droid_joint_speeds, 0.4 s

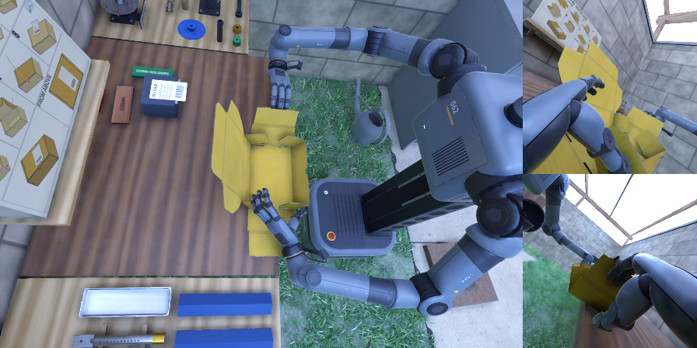R joints 23 56 -19 79 143 -80 -90, 529 -222 833, 4 73 -68, 2 68 73, 62, tips 17 8 124, 27 86 125, 6 86 125, -16 86 121. L joints 9 36 -11 91 136 -56 -28, 533 109 839, -18 -97 -13, -87 22 -43, 96, tips 17 37 106, 32 -130 106, 6 -131 107, -21 -131 103. Torso joints 560. Base. Camera 739 359 1636, -16 -38 -91, -99 3 16

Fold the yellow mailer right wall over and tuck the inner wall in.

[0.00, 0.00, 0.00, -0.01, 0.00, 0.00, 0.00, 0.36, 0.000, 0.000, 0.000, 0.000, 0.000, 0.000, 0.000, 0.000, 0.000, 0.000, 0.000, 0.000, -0.16, 0.00, 0.02, 0.11, 0.00, 0.02, -0.05, 0.00, 0.000, 0.000, 0.000, 0.000, 0.000, 0.000, 0.000, 0.000, 0.000, 0.000, 0.000, 0.000, 0.000, 0.000, 0.000, 0.000]
